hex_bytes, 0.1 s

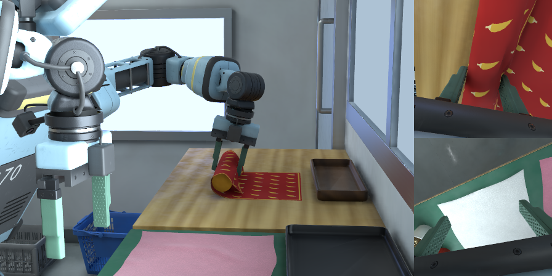R -163 254 753, 0 100 0, 29 0 96, 110. L 45 349 1513, -23 97 3, 97 23 -11, 50. Base. Camera 391, 0 18 98, 100 1 0

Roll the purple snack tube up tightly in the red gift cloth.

80080080080080080000080C7FE8058EB7FA804964800800800
